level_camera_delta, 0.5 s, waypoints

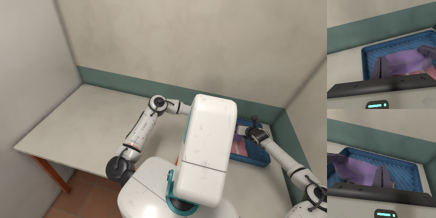R 528 752 675, 9 58 81, 99 0 -11, 2. L 372 750 717, 28 70 66, 92 0 -39, 2. Base. Camera 887, 5 69 72, 100 -7 0

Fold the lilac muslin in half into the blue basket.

R502545509490500500499 L502546510491500504498
